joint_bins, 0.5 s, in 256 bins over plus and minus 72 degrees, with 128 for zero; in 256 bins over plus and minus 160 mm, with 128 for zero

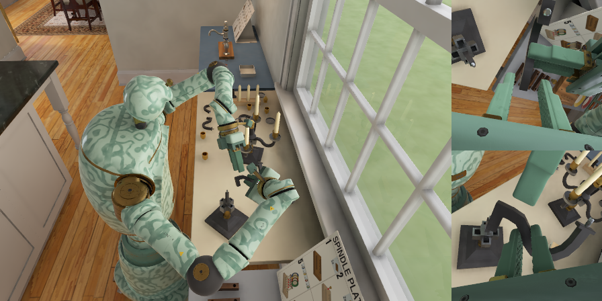R joints 94 51 -68 98 -72 99 -133, 451 -135 283, -31 76 -57, 57 63 53, 12. L joints 125 13 -85 106 -101 74 -80, 416 -112 321, 22 -53 -82, 31 -76 57, 30. Torso joints 271. Base. Camera 330 -787 1023, 5 74 -68, 100 -6 0

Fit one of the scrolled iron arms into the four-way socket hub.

128 128 128 128 128 128 128 0 125 123 125 125 125 125 129 70 128 128 128 128
